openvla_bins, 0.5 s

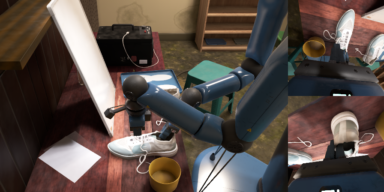R 81 163 1067, -43 70 57, -13 58 -80, 8. L -23 128 902, 1 68 73, -7 -73 68, 0. Base. Camera 825, 1 -80 -60

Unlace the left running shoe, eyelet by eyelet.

128 128 128 128 128 128 0 104 203 111 113 137 121 1 128 128 128
